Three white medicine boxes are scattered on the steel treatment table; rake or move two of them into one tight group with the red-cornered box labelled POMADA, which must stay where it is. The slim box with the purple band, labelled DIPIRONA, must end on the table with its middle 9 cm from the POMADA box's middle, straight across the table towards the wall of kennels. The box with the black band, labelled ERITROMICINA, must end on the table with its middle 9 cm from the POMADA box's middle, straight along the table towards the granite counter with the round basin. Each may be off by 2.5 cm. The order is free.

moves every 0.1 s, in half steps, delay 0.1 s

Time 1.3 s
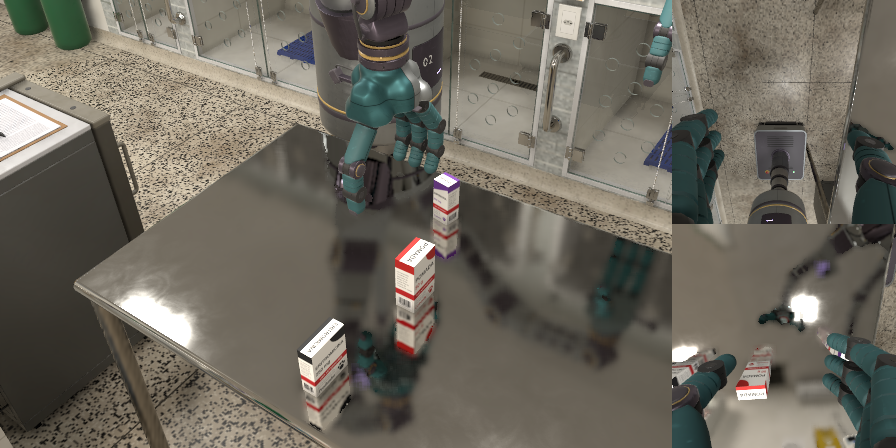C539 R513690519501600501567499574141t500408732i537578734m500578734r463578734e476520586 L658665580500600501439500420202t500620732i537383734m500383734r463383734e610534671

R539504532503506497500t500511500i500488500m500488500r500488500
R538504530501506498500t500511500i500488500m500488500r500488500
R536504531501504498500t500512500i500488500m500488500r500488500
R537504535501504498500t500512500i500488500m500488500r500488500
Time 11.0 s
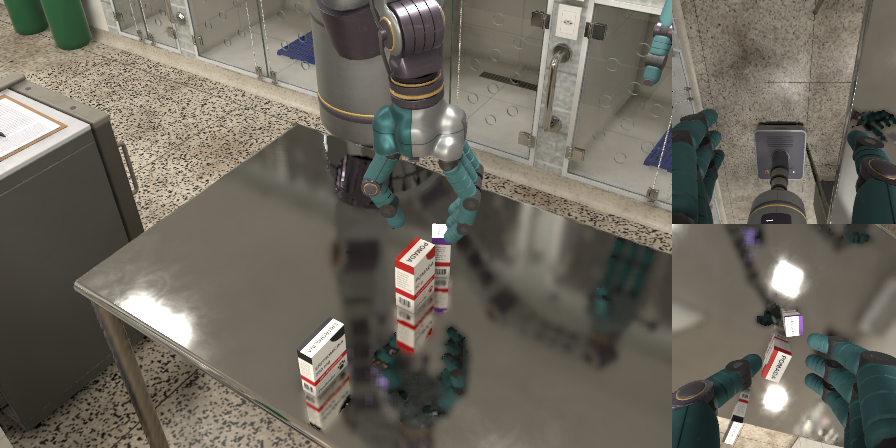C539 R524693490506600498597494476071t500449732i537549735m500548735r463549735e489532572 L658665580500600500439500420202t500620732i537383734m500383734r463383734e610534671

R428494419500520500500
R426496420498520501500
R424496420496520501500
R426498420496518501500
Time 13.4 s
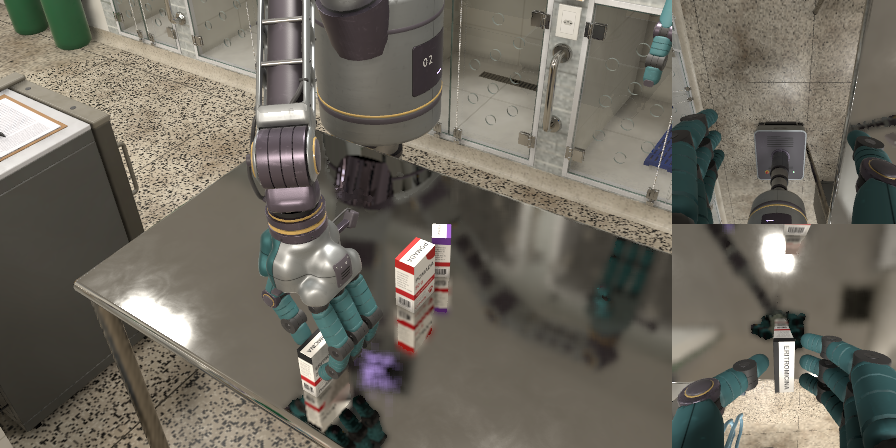C539 R479715441504600497579495439048t500461732i537537735m500537735r463537735e479576544 L658665580500600500439500420202t500620732i537383734m500383734r463383734e610534671

Rt500502500i500498500m500498500r500498500
Ri500499500r500499500
Rt500504499i500498500m500497499r500498500
Rt500503500i500496500m500496500r500496500
Rt500508500i500491500m500491500r500491500
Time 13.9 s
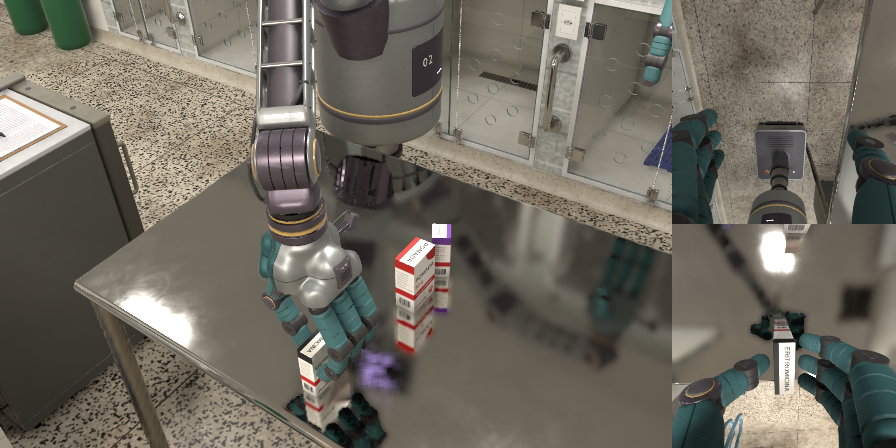C539 R479715441504600497579494439043t500463731i537536734m500534734r463536734e479576544 L658665580500600501439500420202t500620732i537383734m500383734r463383734e610534671

Rt500510500i500489500m500489500r500489500
Rt500510501i500489500m500489500r500489500
Rt500501500i500499500m500499500r500499500
Rt500503498i500500499m500499499r500500499
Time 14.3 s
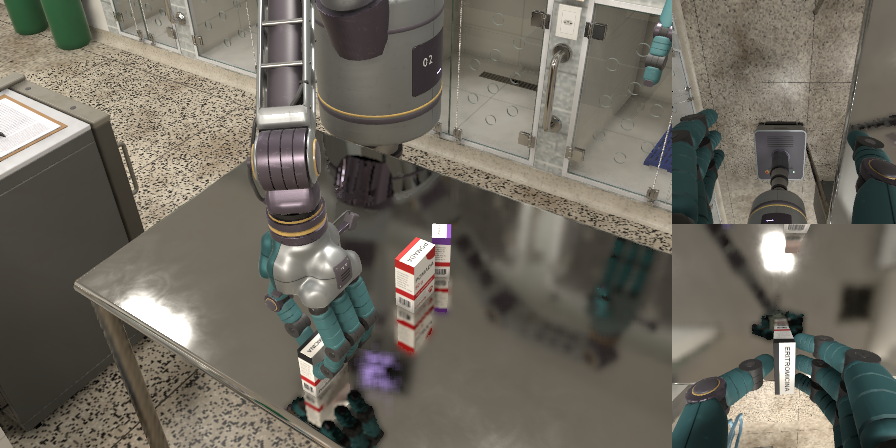C539 R479715441504600497579494439027t500471732i537526735m500526735r463526735e479576544 L658665580500600501439500420202t500620732i537383734m500383734r463383734e610534671

Rt500506496i500499498m500498498r500499498
Rt500507497r500497499
R501486504t500507498i500496499m500496499r500496499
R501476504m500495499
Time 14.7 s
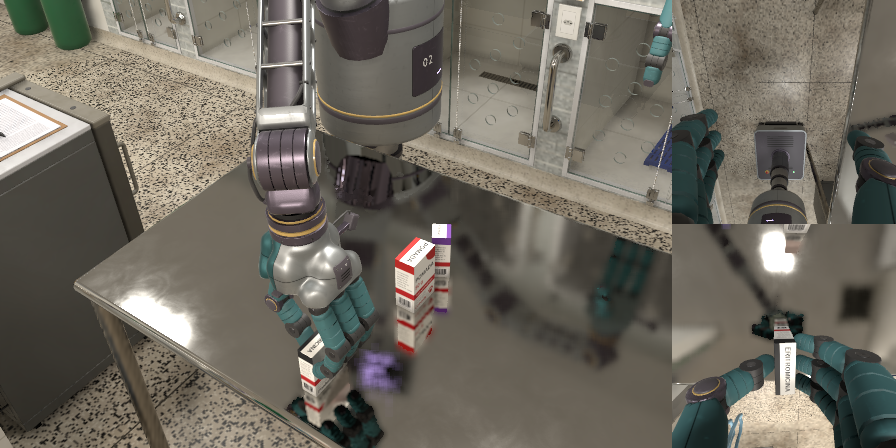C539 R479715441504600497579494439026t500472730i537526734m500526734r463526734e479576544 L658665580500600501439500420202t500620732i537383734m500383734r463383734e610534671

R499460504
R499452504
R499456504
R501468504
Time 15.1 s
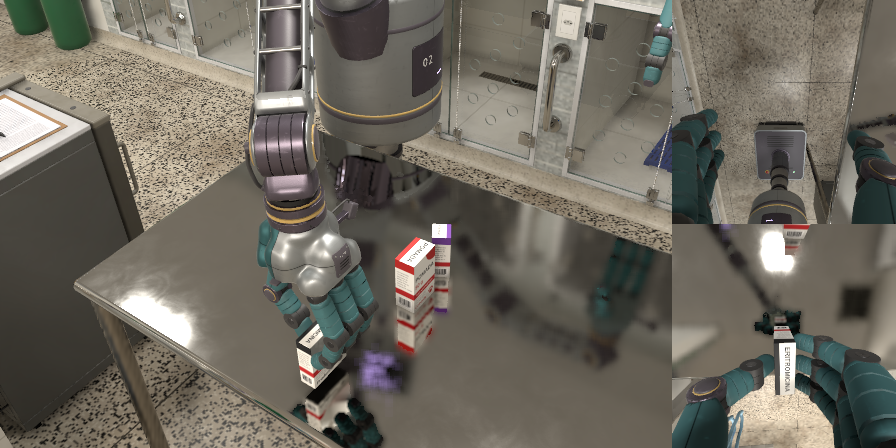C539 R479708441504600496579494439025t500472731i537526734m500525734r463526734e479571546 L658665580500600501439500420202t500620732i537383734m500383734r463383734e610534671

R501482502
hold
hold
R499496504
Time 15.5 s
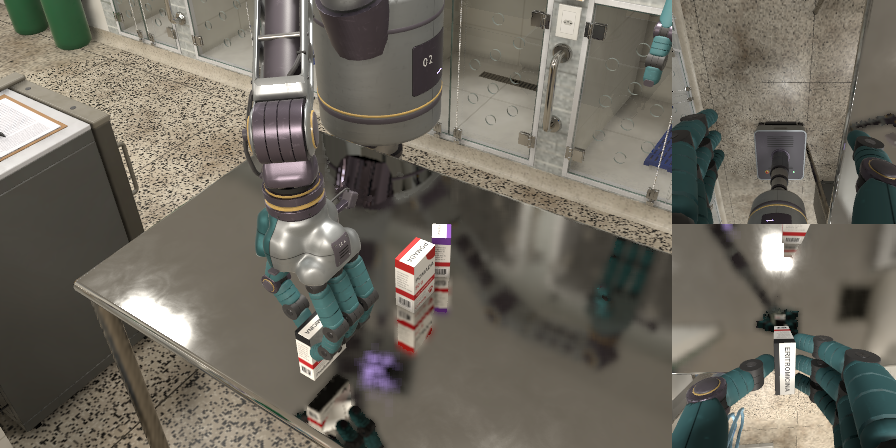C539 R479704441504600496579494439025t500472731i537526734m500525734r463526734e479570547 L658665580500600501439500420202t500620732i537383734m500383734r463383734e610534671

R499492504
R499478504
R499460504
R501434504
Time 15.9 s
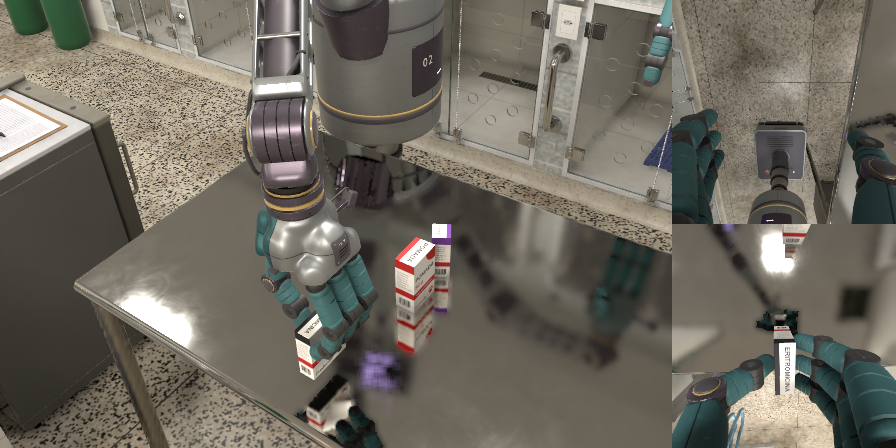C539 R479702441504600496579494439025t500472731i537526734m500525734r463526734e479568548 L658665580500600501439500420202t500620732i537383734m500383734r463383734e610534671

R504412505500498500500
R517400514500492500500
R534400523500482500500
R555418532502472501500
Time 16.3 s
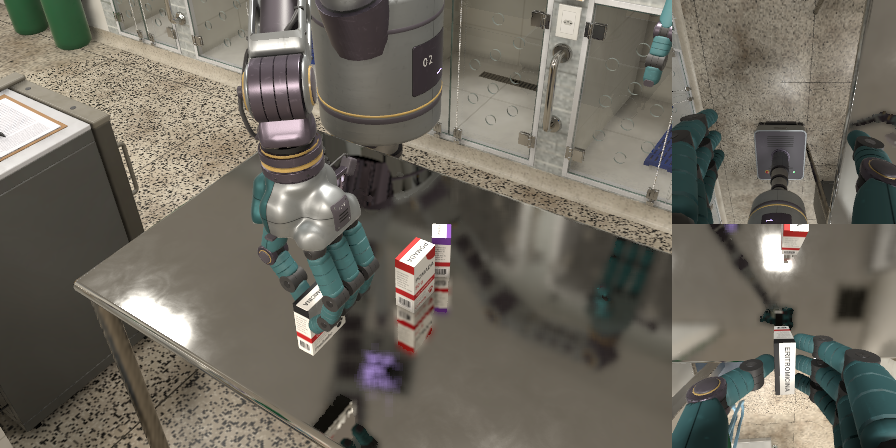C539 R481687442505600496581494441025t500472731i537526734m500525734r463526734e479560552 L658665580500600501439500420202t500620732i537383734m500383734r463383734e610534671

R572438537502466501500
R577460540502462501500
R575472540502462501500
R575484540502462499500
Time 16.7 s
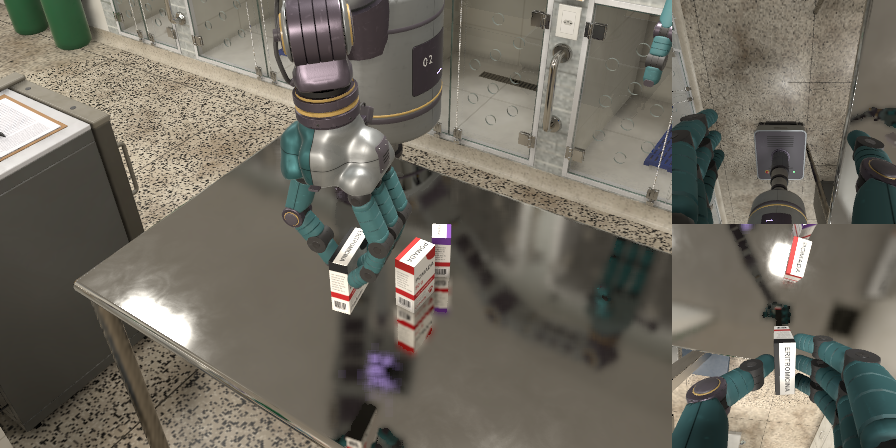C539 R497673450505600497594494466025t500472731i537526734m500525734r463526734e483547559 L658665580500600501439500420202t500620732i537383734m500383734r463383734e610534671

R575490540502462499500
R575494540502464499500
R577498540502464499500
R577506540502462499500
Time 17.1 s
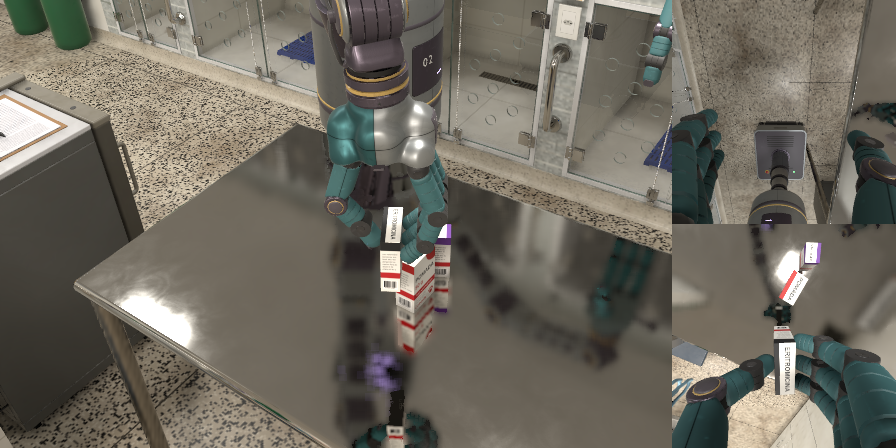C539 R513672458505600498600495494025t500472731i537526734m500525734r463526734e487542562 L658665580500600501439500420202t500620732i537383734m500383734r463383734e610534671

R575514540502462499500
R575526540502464499500
R572540539502466499500
R560564534501470498500
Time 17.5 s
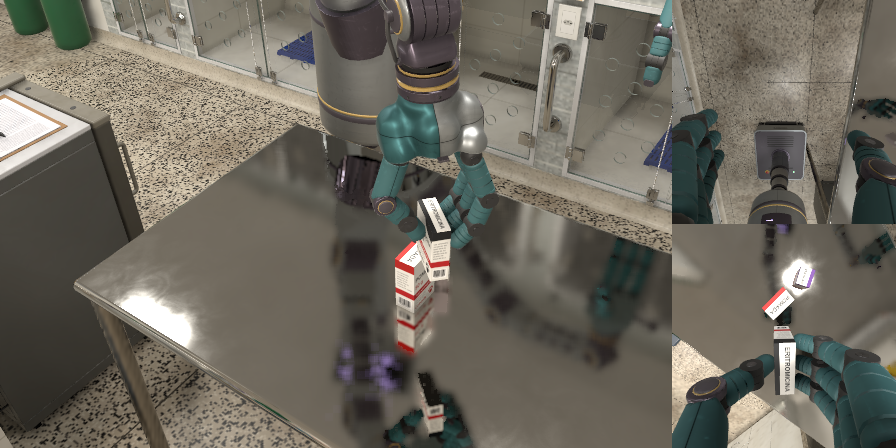C539 R528676465505600500598495520025t500472731i537526734m500525734r463526734e491542562 L658665580500600501439500420202t500620732i537383734m500383734r463383734e610534671

R543584527501478498500
R524592516499488498500
R508590506 L499496502
R499578502
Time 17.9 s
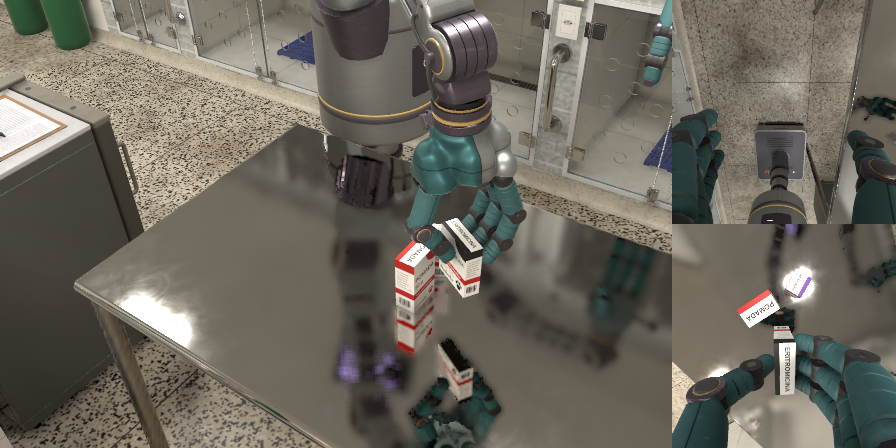C539 R538694470504600502593495537025t500472731i537526734m500525734r463526734e495549557 L658665580500600500439500420202t500620732i537383734m500383734r463383734e610534671

R497566503
R497552505
R499542504
R499528502
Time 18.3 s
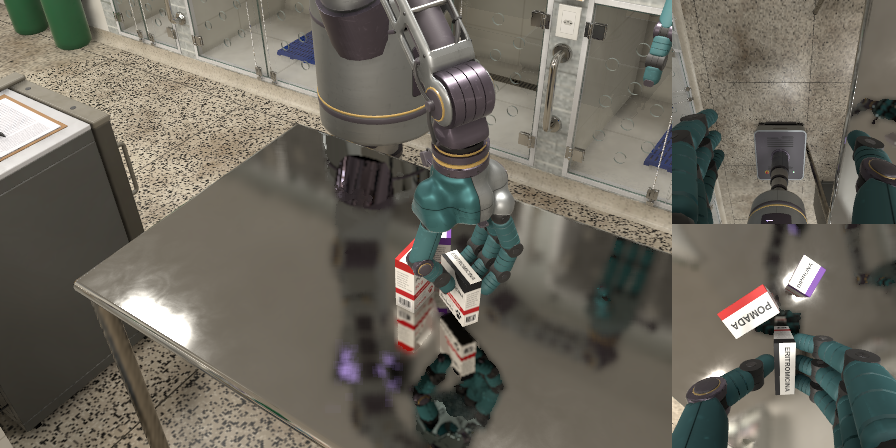C539 R539710470505600503593495537025t500472731i537526734m500525734r463526734e497558552 L658665580500600500439500420202t500620732i537383734m500383734r463383734e610533671

R499518502t500505499i500498500m500496499r500498500
R497506503t500502500i500499500m500499500r500499500
R499498502t500499500i500501500m500501500r500501500
Rt500499500i500501500m500502500r500501500
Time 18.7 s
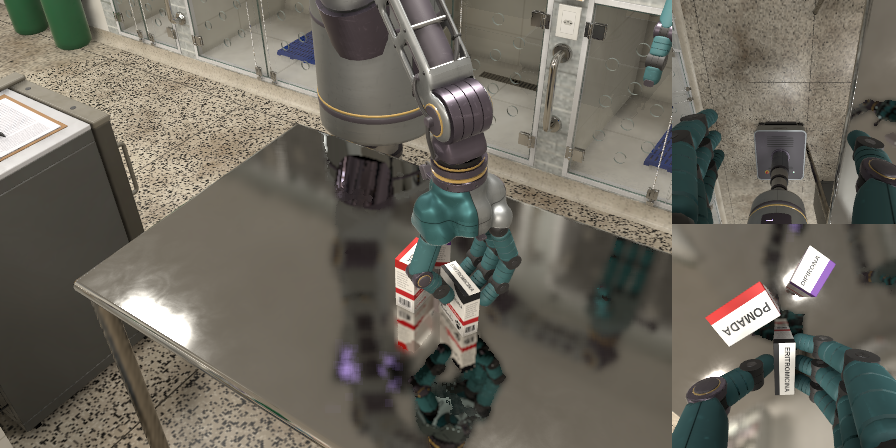C539 R538715470505600502593495537026t500471731i537526734m500525734r463526734e497560551 L658665580500600500439500420202t500620732i537383734m500383734r463383734e610534671

Rt500498500i500502500m500502500r500502500
Rt500498500i500503500m500503500r500503500
Rt500494500i500506500m500507500r500506500
Rt500488500i500512500m500512500r500512500
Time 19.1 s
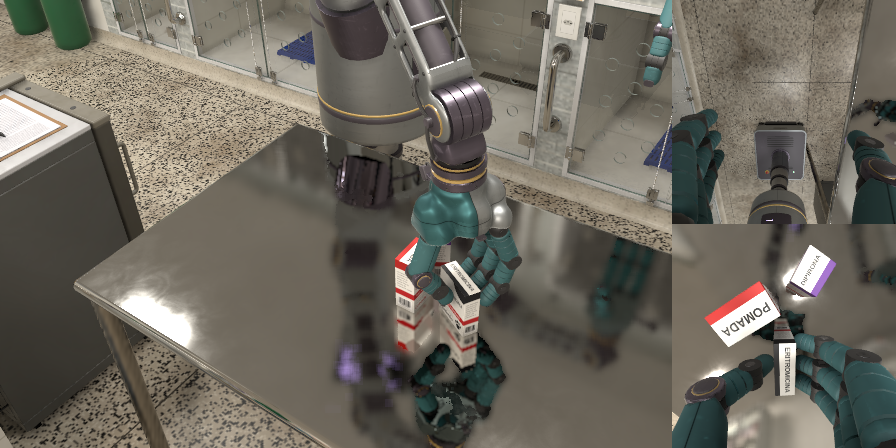C539 R539716470505600502593495537030t500469731i537528734m500528734r463528734e497560551 L658665580500600501439500420202t500620732i537383734m500383734r463383734e610534671

Ri500511500m500511500r500511500
hold
Rt500496500
R499496502
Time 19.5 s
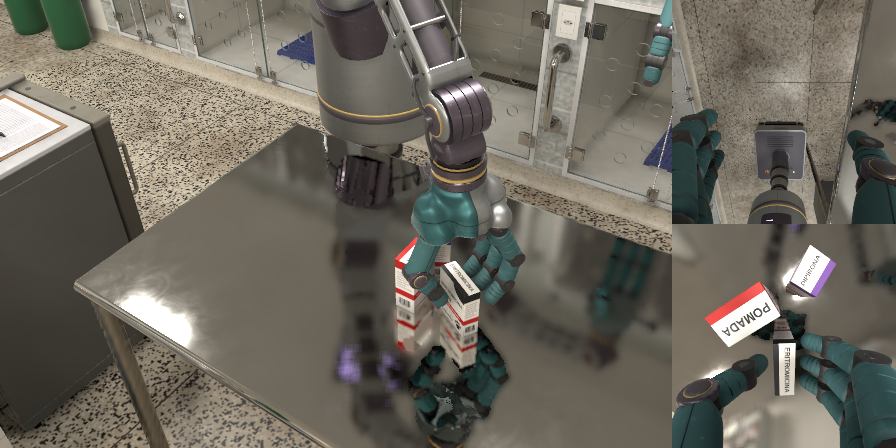C539 R538715470505600502593495537053t500459731i537539734m500539735r463539734e497560551 L658665580500600500439500420202t500620732i537383734m500383734r463383734e610534671

R499490502
R499476504
R499456504
R499430504
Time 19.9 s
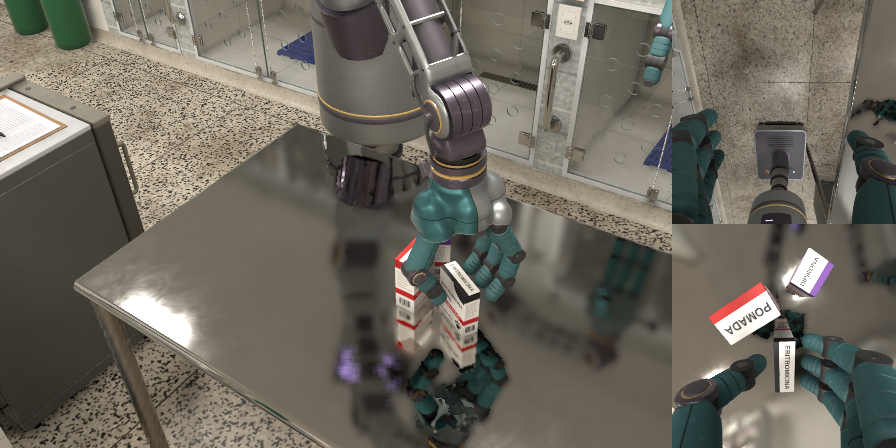C539 R538713470505600502593495537055t500457731i537540734m500540735r463540734e497559551 L658665580500600501439500420202t500620732i537383734m500383734r463383734e610534671

R500410506t500495500i500505500m500505500r500505500
R498396513t500489500i500511500m500511500r500511500
R494394529t500484500i500516500m500516500r500516500
R488400545t500482500i500518500m500518500r500518500
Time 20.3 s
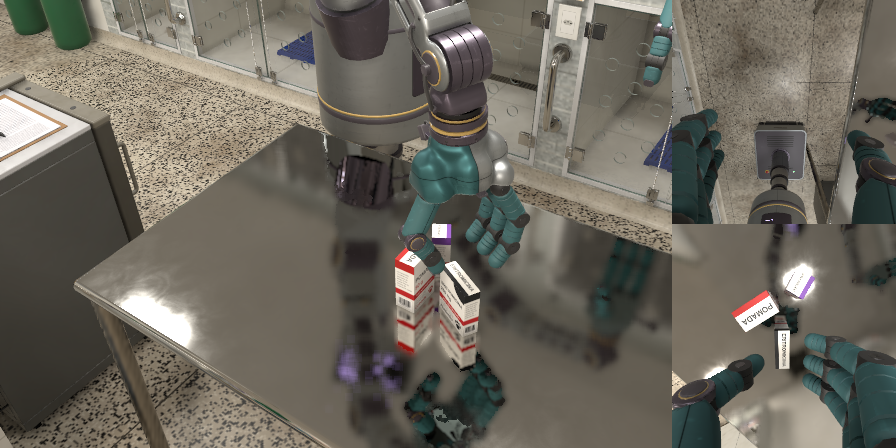C539 R538691472505600501593495537073t500449732i537549734m500550735r463549734e493545560 L658665580500600501439500420202t500620732i537383734m500383734r463383734e610534671

R484412557t500481500i500518500m500518500r500518500
R482428558t500481500i500519500m500518500r500518500
R486444552t500484500i500515500m500515500r500515500
R491462540
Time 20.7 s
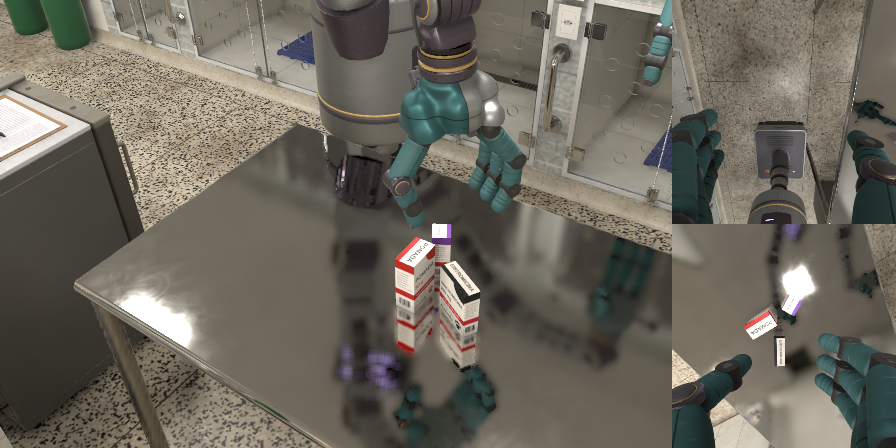C539 R535675484506600500593495537115t500428732i537571734m500571735r463571735e488531572 L658665580500600501439500420202t500620732i537383734m500383734r463383734e610534671

R493478525
R495490512
hold
hold
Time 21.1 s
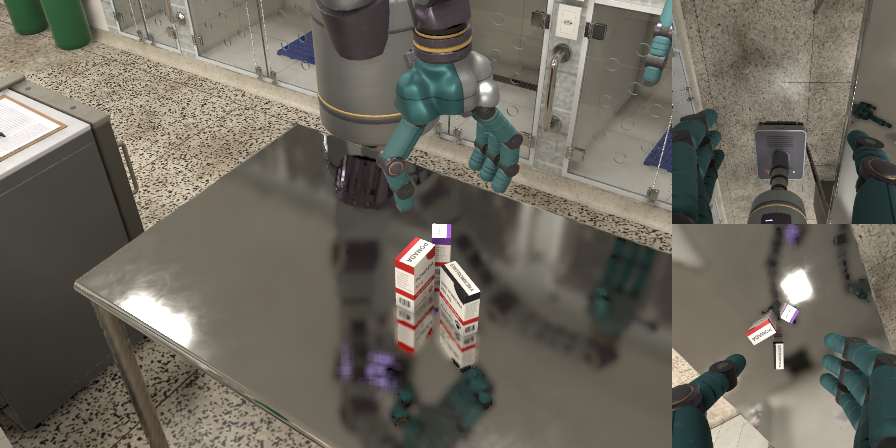C539 R534672487505600501593495537124t500423732i537575734m500575735r463575734e487529575 L658665580500600501439500420202t500620732i537383734m500383734r463383734e610534671

R499496504
hold
hold
hold
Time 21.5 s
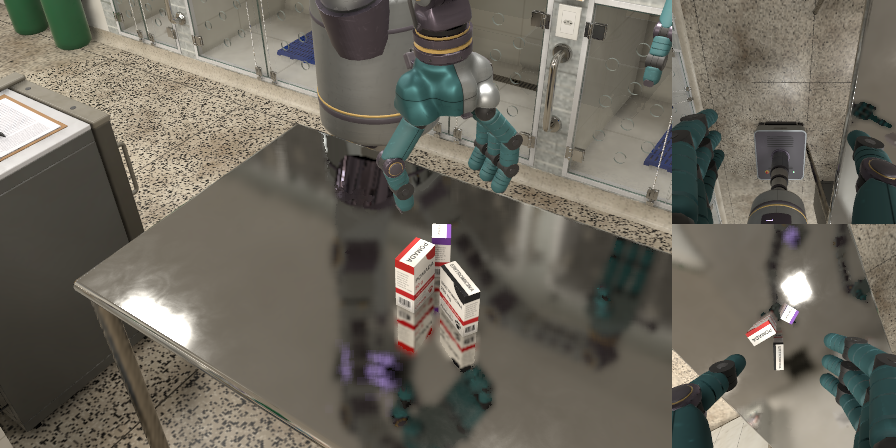C539 R534672487505600502593495537124t500423732i537575734m500575735r463575734e487529574 L658665580500600500439500420202t500620732i537383734m500383734r463383734e610534671

R499496504
hold
hold
hold
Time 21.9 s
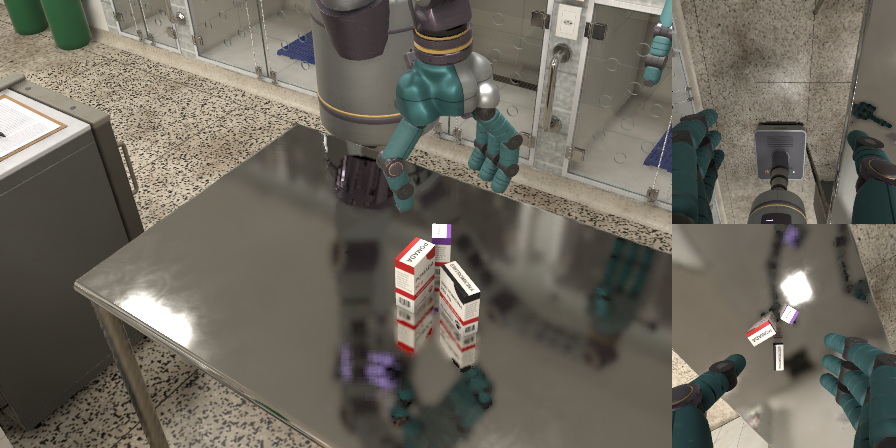C539 R534672487505600502593495537124t500423732i537575734m500575735r463575734e487529574 L658665580500600501439500420202t500620732i537383734m500383734r463383734e610534671

done
